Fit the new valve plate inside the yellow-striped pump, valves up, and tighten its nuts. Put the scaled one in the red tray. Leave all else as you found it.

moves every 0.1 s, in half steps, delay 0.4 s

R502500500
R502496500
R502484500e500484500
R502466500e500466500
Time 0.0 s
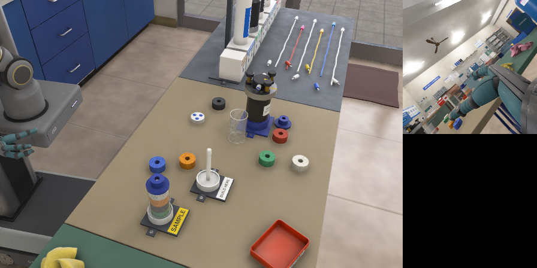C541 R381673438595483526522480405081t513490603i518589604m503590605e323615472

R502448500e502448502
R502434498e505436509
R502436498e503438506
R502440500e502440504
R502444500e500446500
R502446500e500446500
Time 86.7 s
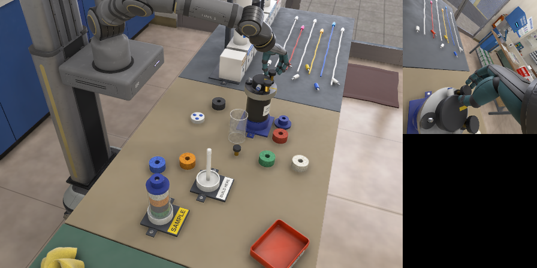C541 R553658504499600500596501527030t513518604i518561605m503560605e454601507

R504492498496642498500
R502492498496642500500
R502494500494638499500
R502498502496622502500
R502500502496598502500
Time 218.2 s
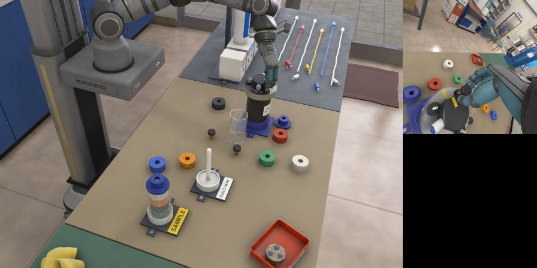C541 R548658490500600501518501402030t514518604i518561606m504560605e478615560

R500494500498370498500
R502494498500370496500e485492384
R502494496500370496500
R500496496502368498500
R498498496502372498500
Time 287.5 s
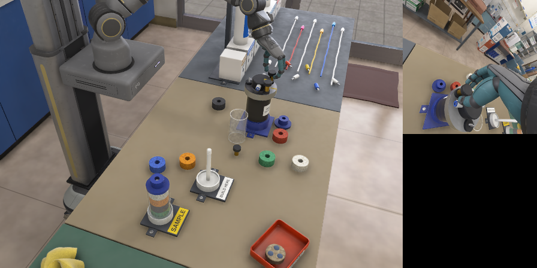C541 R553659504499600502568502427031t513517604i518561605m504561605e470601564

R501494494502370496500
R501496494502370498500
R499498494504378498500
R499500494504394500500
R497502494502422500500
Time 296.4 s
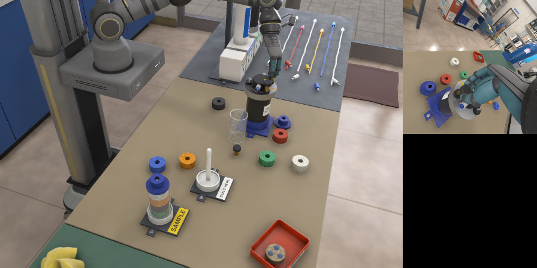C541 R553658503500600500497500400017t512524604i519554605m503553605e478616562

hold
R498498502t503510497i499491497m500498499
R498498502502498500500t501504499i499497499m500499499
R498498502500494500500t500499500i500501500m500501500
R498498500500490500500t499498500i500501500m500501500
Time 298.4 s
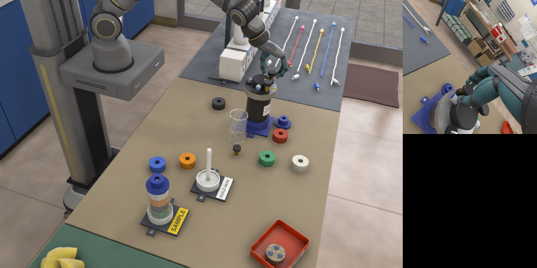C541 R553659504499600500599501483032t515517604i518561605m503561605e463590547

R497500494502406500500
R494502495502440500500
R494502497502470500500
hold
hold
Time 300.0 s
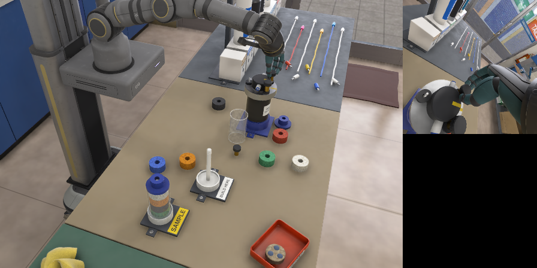C541 R553658503500600500561500579020t513523605i518556605m504554606e473613520

R496498500500624500500t502516495i499491497m500497498e451394593
R496500500500636500500t502518494i500491497m500496498
R496500500500638500500t503520493i500489496
R498500500498640500500t504521493i500487496m500494498
R498500500498638500500
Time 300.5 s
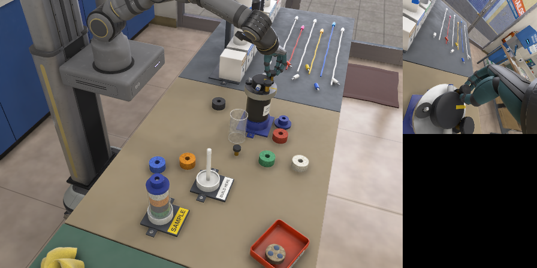C541 R553658503499600500587500549017t512524604i517554605m504552605e468601527

R500500500498638500500t504519493e537564639
R502498500498638500500i498485495
R502496502496638500500
R502496502496626500500
R502498500496612502500
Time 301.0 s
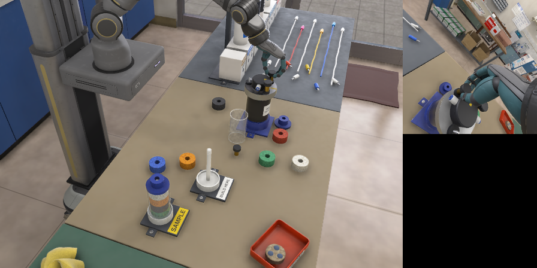C541 R553659503499600502588502453016t512526604i519556605m503553605e464591550

R500498500498594502500t507520493
R500498500498582502500
R498498500498566500500t511520493i499487496m501493497
R496498500500550500500
R496498500500530500500
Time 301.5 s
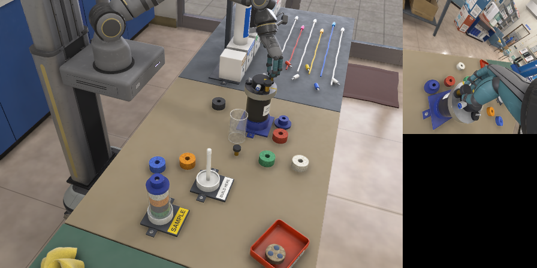C541 R553658503500600501517501402015t508526603i518554605m503553605e475611565

Rt513520493
hold
Rt515520492i497488495
hold
hold
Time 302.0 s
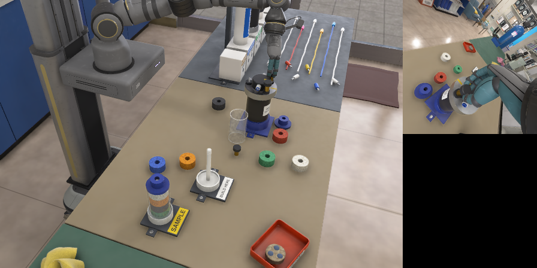C541 R553658503500600500478500402015t506526603i519553605m504553605e481621552

Rt515520492i498487495
hold
hold
hold
Rt508511497i499493498m500496499
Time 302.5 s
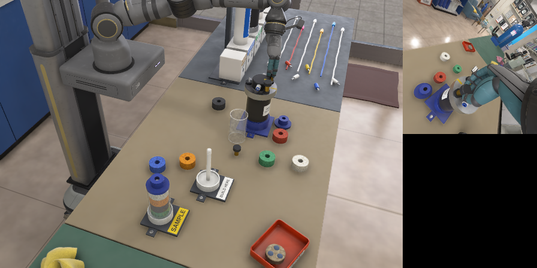C541 R553658503500600500478500403015t508526603i518554605m504553605e481621551

R496496500t499500500i500499500m500499500
Rt500499500i500501500m500501500
Rt501498500i500502500m500502500
R498498500t501498500i500502500m500503500
Rt501497500i500502500m500503500
Rt502491500i499509500m500509500
Rt503488501i499512500m500511500
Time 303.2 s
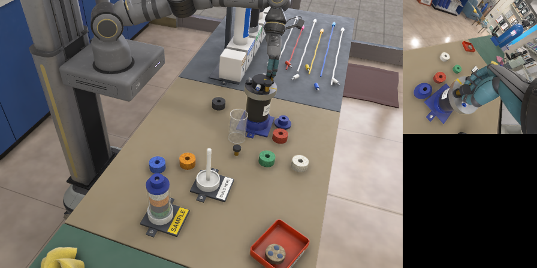C541 R553658503500600500478500403018t507524604i519555605m504554605e481621552

Rt503490501i499509500m500510500
Rt503494501i500503500
Rt502498500
hold
R500494498
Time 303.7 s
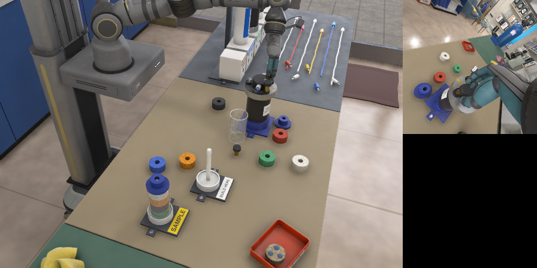C541 R553658504500600500477500403034t510517604i518564605m504562605e481621551

R498484498
R498474498
R498468500
R500472498500486500500
R502480498500462500500
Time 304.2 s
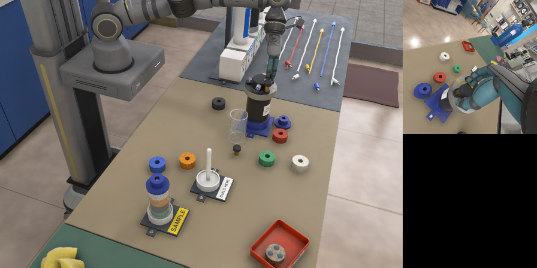C541 R553658504500600500477500403044t512511604i518567605m503568605e481621551

R500490498500440500500e472454589
R498496500500424500500e462446590
R496498498500404498500
R496500498500384498500
R496502498500368500500
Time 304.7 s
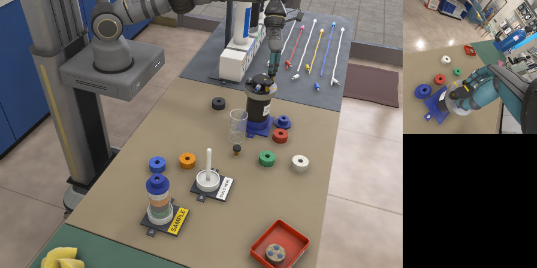C541 R553653503500600500489500401044t512511604i518567605m503568605e480618552

R496504498500362500500
R498502498500360500500
R498498498498360498500e459438379
R500492498498358496500
R502492498500358496500
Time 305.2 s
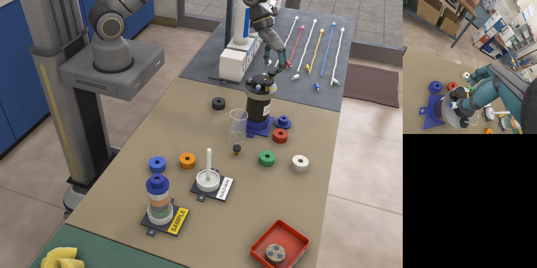C541 R553653503499600502561502421044t512511604i518567605m504568605e470602565

R502492496502358496500
R501494494502362496500
R499496494504398496500
hold
R496502496502480500500
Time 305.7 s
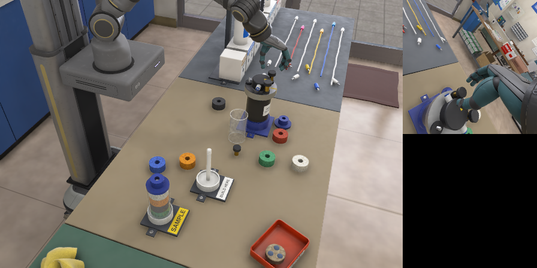C541 R553653504498600499599502511044t512511604i518567605m504568605e462590542

hold
R498500498
hold
R495496493500500498500
R486488484497502492500
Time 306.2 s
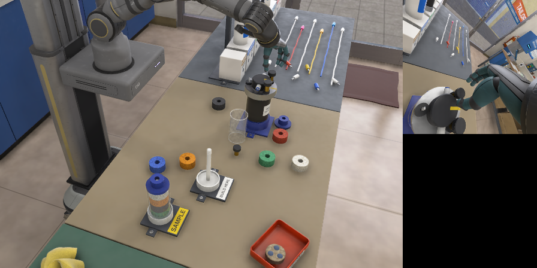C541 R553652503500600500579500561044t512511604i518567605m504568605e468601527

R475476467494506483500
R460464445491510475500e455442509
R448462426489512473500
R436472408489514475500
R434498404490514481500
R438538409493516489500
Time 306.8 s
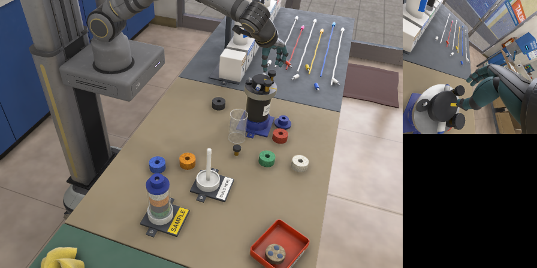C541 R551651501504600499580498560044t512511604i518567605m504568605e466598527

R449574420496516496500
R457600433498516500500
R462612441502516502500
R464616444505516509500
R466616444510516517500
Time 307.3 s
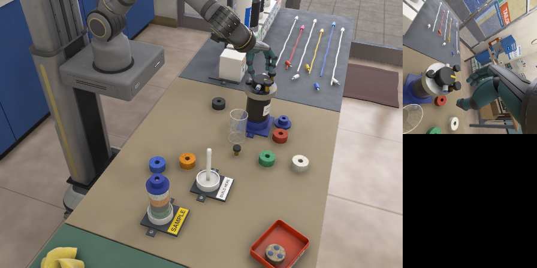C541 R539648484520597490584488553044t512511604i518567605m504568605e456589526

R468616444515514524500
R470612446517512524500e537582454
R471606451516510522500e531584453
R476590461512508517500
R485568476
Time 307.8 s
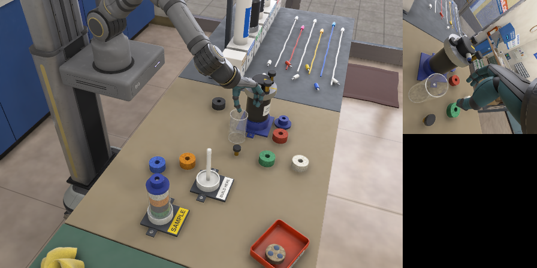C541 R531671471515598490590490543044t512511604i518567605m504568605e458595518

R493546487
R498526496
R500514498
hold
hold
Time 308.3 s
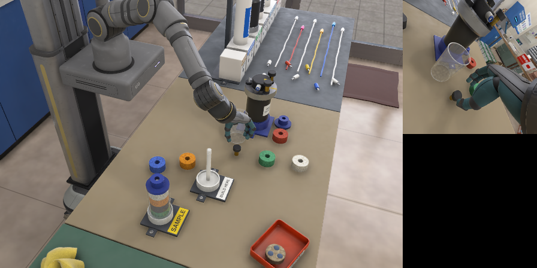C541 R525692462500600500593500536044t512511604i518567605m504568605e464611509

hold
hold
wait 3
R502500500
hold
hold
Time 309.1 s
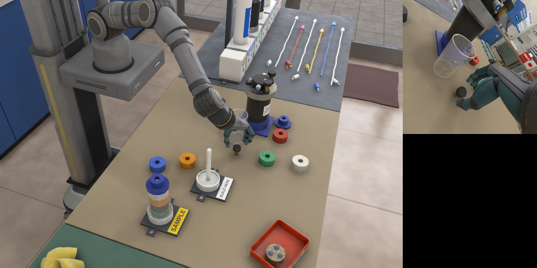C541 R525695461500600500594500535044t512511604i518567605m504568605e464613508

hold
R500508502t500503500i500498500m500497500
R500516502t500505500i500495500m500495500
R500522502t500505500m500495500
R502522500t500505500i500495500m500495500
R500516500t500504500i500495500m500495500
R500512500t500504500i500495500m500495500
Rt500504500i500495500m500495500
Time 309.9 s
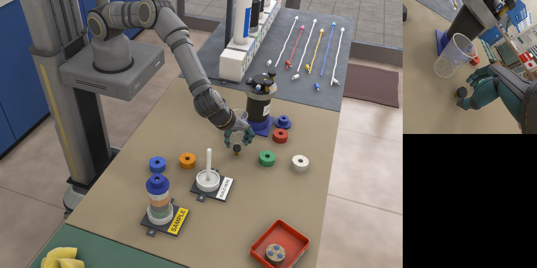C541 R525697461500600500594500535040t513513604i518565605m504566605e464614508

Rt500504500i500495500m500495500
Rt500504500i500495500m500495500
Rt500504500i500495500m500495500
Rt500504500i500495500m500494500
R500498500t500501500i500499500m500499500
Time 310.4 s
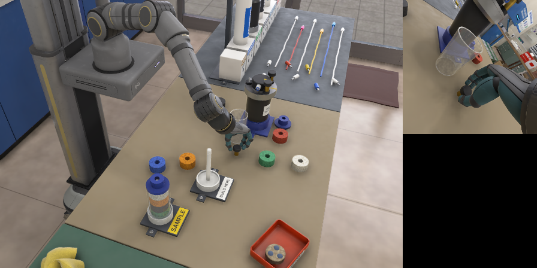C541 R525700461500600500594500535026t513519604i518558605m504558605e465615507

R500494500t500506499i499497499m500498499
R500486500t501512497i499494498m500497498
R500476500t501515496i499492497m500496498
R500466500
R500464500t501513497i500492498m500494498
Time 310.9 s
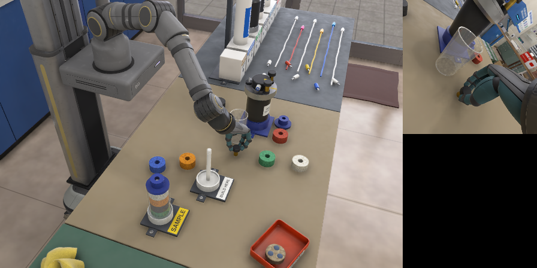C541 R525700461500600500594500535020t513521605i518553606m503553606e465615507

R500466500t501510497i500493498m500495498
R500476500
R500484500t500510497
hold
hold
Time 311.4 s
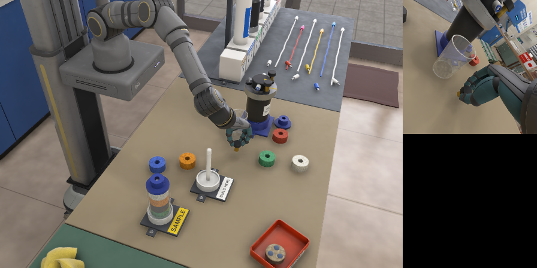C541 R525694461500600500594500535017t513523605i518552605m503553606e464613508

hold
hold
R500482504496492496500
R501462510493484491500
R502428518487470487500
R503402525484458484500
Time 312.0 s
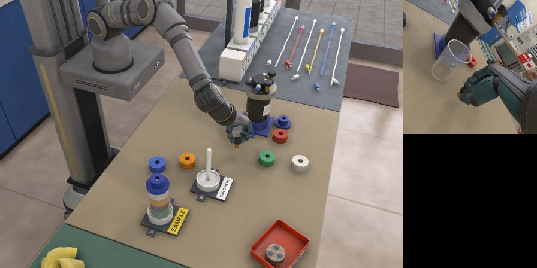C541 R525692461500600500594500535017t513523604i518552605m503553605e464611508

R503380530485450486500e483452526
R506368535487446491500
R507364543490444497500
R512370554494442501500t501513497i499492498
R516390576497444506500t501514496m501494498
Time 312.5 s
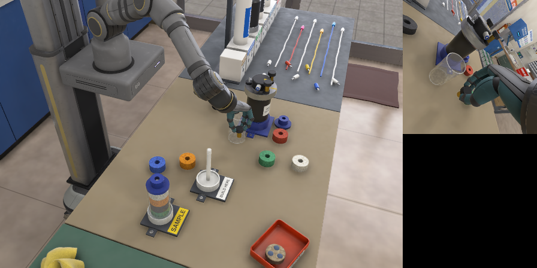C541 R526680464508599493586496552017t513523604i518552605m503553605e461605510

R523416599501444510500t501515496i499491497
R529448622504444515500
R532474628508446519500i500491497
R531496620510456519500
R527506602508470519500t500513497i500493498m500495498
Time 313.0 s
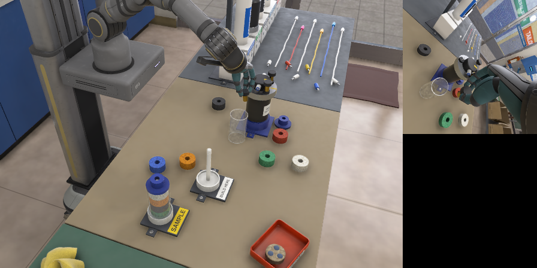C541 R528654476513599492558499582017t513523604i517552606m503553605e460599515

R517520566505482513500t500511497i500494498m500496498
R508526533503492506500
R501524510
R500516500i499494498
R500508500
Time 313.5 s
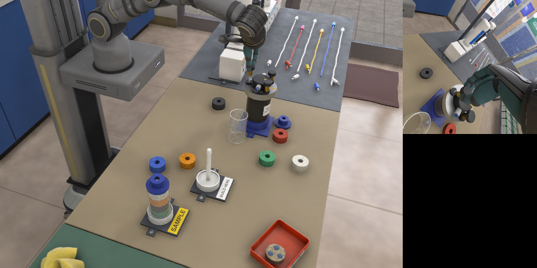C541 R535650500501600499529500596017t512523604i518552605m503553606e466602520

hold
R498502500
hold
hold
hold
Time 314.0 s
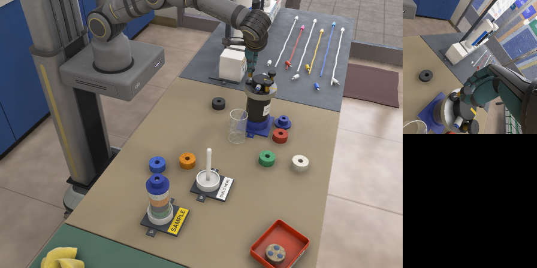C541 R535654503500600500527500596017t512523604i518552605m503553605e468603521

R498498496
R498500496
R496506496
R498512498t502511498
hold
hold
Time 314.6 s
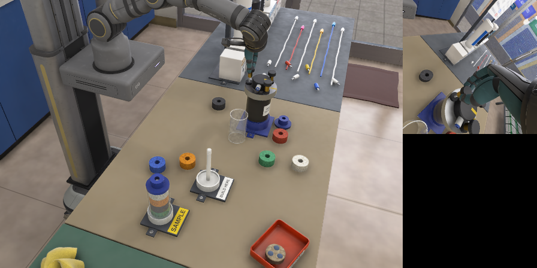C541 R535654503500600500527500596017t512523604i518552605m503553605e467603521

hold
hold
R500504500
R500508500
R500512500
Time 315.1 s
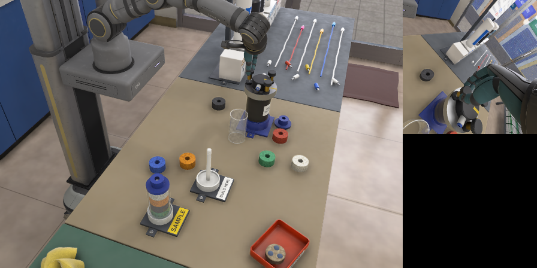C541 R535656502500600500527500596017t513523605i518552605m503553605e467603521

R500510498
R500508498500504500500
R500504498500510500500
R500500498500522500500e492478517
R500500498500540500500t500512497i500492498m500495499
R502500498500572500500t501513496i499491497
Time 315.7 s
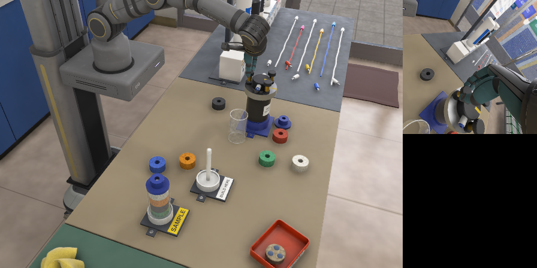C541 R535657502500600500527500596017t513523605i518552605m503553605e468604521

R502500500498604500500t501515495m500494498
R502500500498626500500t500510497i499493498m500495498
R500500500500634500500t500512496
R500500498500636500500t500513496i500492497m501495498
R500502498500636500500t501515496i500491497
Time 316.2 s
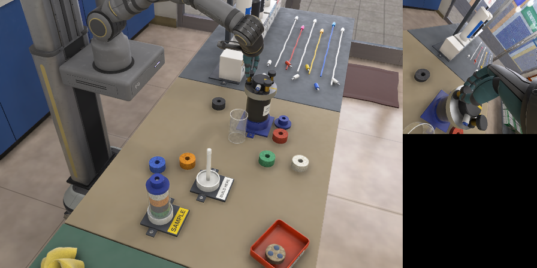C541 R535658502500600500546500589017t513523605i518552606m503553606e465598525

R500502498498634500500m501494498e467472583
R500504498498632500500
R500504498498632500500
R500502496498634500500
R500500496498634500500e571600659
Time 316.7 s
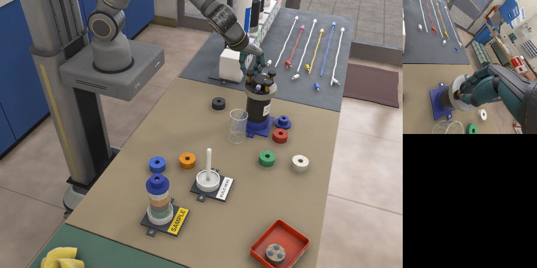C541 R536658503499600500599501514017t512523604i518552605m503554606e452582539

R500498498496636500500
R500498498496636502500
R500498498496638502500
R500500498498638502500
R500500498498636502500
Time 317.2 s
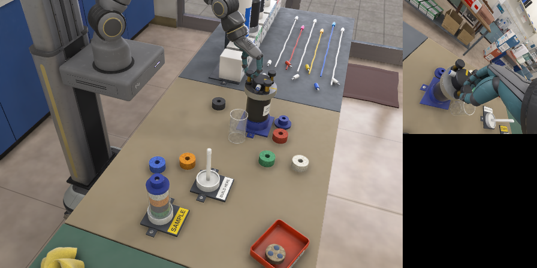C541 R536658502500600502568502427017t513524604i519553605m504554606e457587564

R498500498498620502500
R498498500498598502500
R496496500500564500500
R498494500
hold
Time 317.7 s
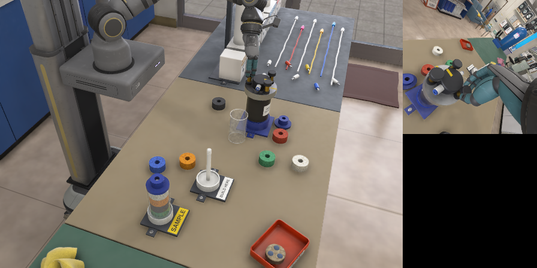C541 R536658502501600500476501403017t512524604i519552605m504554606e474613571

hold
hold
R498498502t502511497i499492497
R498500504500496500500t501504499i499497499m500498499
R498500504500494500500t500499500i500501500m500501500
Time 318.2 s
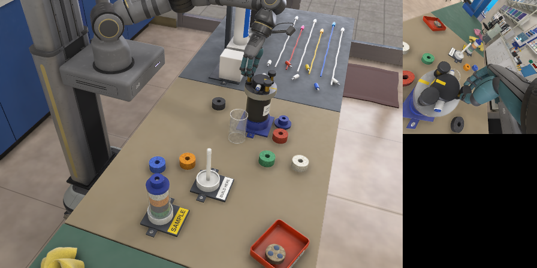C541 R536657502500600500435500424017t512524604i519553606m504554606e480619557

R498500502502488500500t499499500i500501500
R498500502502472500500t499498500i500501500m500502500
R498500500502448500500t499498500i500502500m500502500
R498500500500414500500t499495500i500505500m500506500e458462592
R498498500500388500500t500495500i499507499m500506499
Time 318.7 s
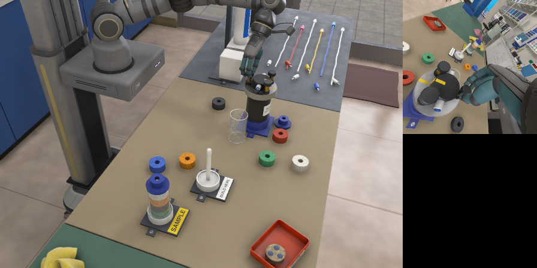C541 R536658502500600499436499423018t514523604i519554606m504555606e480619557

R498498500500372500500
R496500500498366500500i499503500m500502499
R496502498498364500500
R496504498500366500500i500499500
R496504498500366500500
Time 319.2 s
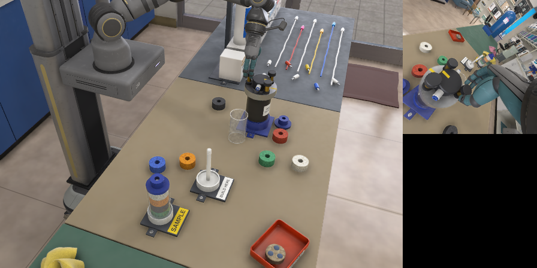C541 R536658502500600501473501404028t512519605i519559606m504560606e474613570

R498502500500366498500
R498496500500366498500e438430348
R500494502500366498500
R502494500500366498500
R504494498500364496500
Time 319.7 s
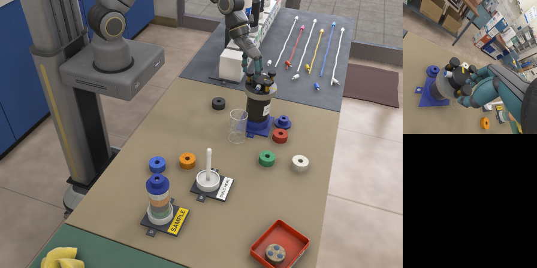C541 R535659502499600501564502423032t513517605i518562605m504562605e458589566

R502496496502364496500
R502498496504364498500
R500500498504364500500e572578428
R498502498504368500500
R496502498502384500500
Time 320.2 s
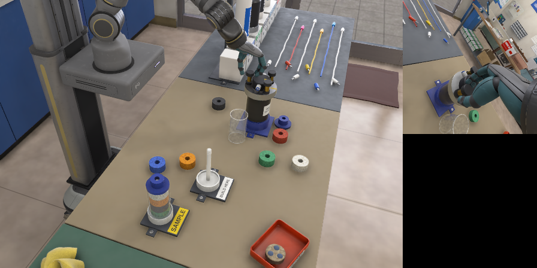C541 R535658502498600499600502509032t513517605i518561605m504562605e451582540

R496502498502406500500
R496502498502440500500
hold
hold
hold
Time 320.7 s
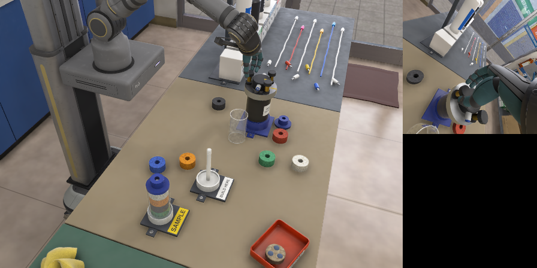C541 R536657502500600499550501587032t513517605i518561605m504562605e464597525

hold
Rt500503500i500498500m500498500
Rt500505500i500496500m500495500
R500498500t500505500i500496500
R500498500500502500500t500505500i500496500m500495500
R500498500500504500500t500504500i500496500m500495500
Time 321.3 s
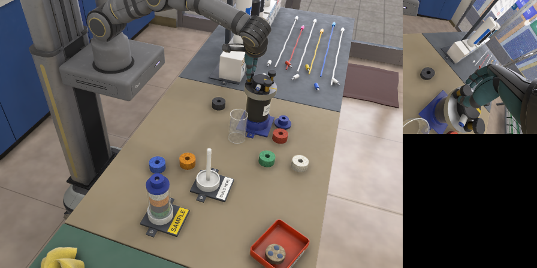C541 R535658502500600500526500597032t513517605i518561605m504562605e468605521

R500500500500506500500t500499500i500496500m500495500
R500500500500514500500t500499500i500496500m500495500
R500500500500528500500t500501500i499500500m500499500
R500498498500564500500t500508498i500498499
R500498498500600500500t501514496i499495498m500498498
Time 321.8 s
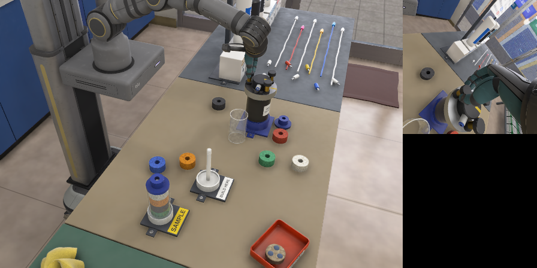C541 R535658502500600500527500596021t513522605i518556605m504555605e468604521

R498498500500626500500t502517495i500491497m500496498e434404571
R498498502498636500500
R500498502498640500500
R500498502500640500500
R498500500500638500500
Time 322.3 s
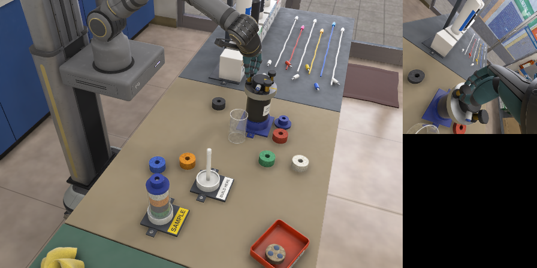C541 R536658502500600500563500578018t512523604i518555605m504553605e463596525

R498502500500636500500
R500502500498634500500e515514622
R502502500498634500500
R502498500496634500500t503512496i499489497m500495498
R504496500494638499500
